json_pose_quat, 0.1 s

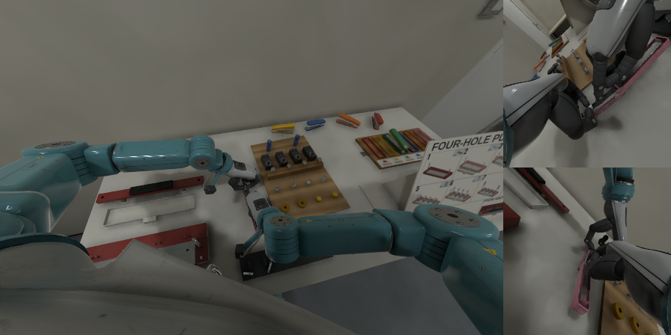R 351 83 15, 11 8 -99, 82 56 13, 0, tips 26 83 88, 22 112 122, 7 44 74. L 425 140 14, -4 -2 -100, -57 82 0, 0, tips 18 -35 106, 19 -55 108, 6 -44 63. Base. Camera 153 24 533, 56 20 -80, 33 -94 0
{"right": {"position": [0.351, 0.083, 0.015], "rotation": [0.031, 0.465, 0.883, 0.060], "gripper": 0.000, "thumb": [0.026, 0.083, 0.088], "index": [0.022, 0.112, 0.122], "middle": [0.007, 0.044, 0.074]}, "left": {"position": [0.425, 0.140, 0.014], "rotation": [0.021, 0.301, -0.953, 0.005], "gripper": 0.000, "thumb": [0.018, -0.035, 0.106], "index": [0.019, -0.055, 0.108], "middle": [0.006, -0.044, 0.063]}, "base": [0.000, 0.000, 0.000]}

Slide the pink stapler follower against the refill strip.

{"right": {"position": [0.349, 0.082, 0.009], "rotation": [0.026, 0.465, 0.884, 0.046], "thumb": [0.026, 0.084, 0.087], "index": [0.022, 0.102, 0.125]}, "left": {"position": [0.425, 0.139, 0.014], "thumb": [0.018, -0.039, 0.104], "index": [0.019, -0.051, 0.106], "middle": [0.006, -0.045, 0.063]}}
